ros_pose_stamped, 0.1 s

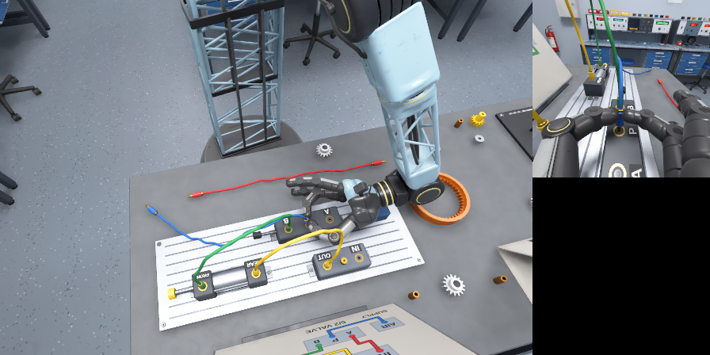R 670 -83 84, -14 -95 -27, -99 15 0, 4, tips 0 -16 158, 30 94 176, 0 11 161, -30 95 176. Base. Camera 906 -272 781, -48 18 -86, 37 93 -2
pose: {position: {x: 0.6698, y: -0.0828, z: 0.0841}, orientation: {x: 0.520, y: -0.605, z: 0.393, w: 0.458}}
gripper: {position: 0.0037}
thumb: {thumb_x: 0.0000, thumb_y: -0.0158, thumb_z: 0.1581}
index: {index_x: 0.0303, index_y: 0.0940, index_z: 0.1762}
middle: {middle_x: 0.0000, middle_y: 0.0112, middle_z: 0.1605}
ring: {ring_x: -0.0303, ring_y: 0.0950, ring_z: 0.1759}
base: {forward: 0.0000, left: 0.0000, turn_left: 0.000}

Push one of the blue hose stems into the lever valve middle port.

pose: {position: {x: 0.6707, y: -0.0760, z: 0.0799}, orientation: {x: 0.521, y: -0.604, z: 0.392, w: 0.458}}
gripper: {position: 0.0000}
thumb: {thumb_x: 0.0000, thumb_y: 0.0032, thumb_z: 0.1457}
index: {index_x: 0.0303, index_y: 0.0941, index_z: 0.1761}
middle: {middle_x: 0.0000, middle_y: -0.0196, middle_z: 0.1366}
ring: {ring_x: -0.0303, ring_y: 0.0951, ring_z: 0.1759}
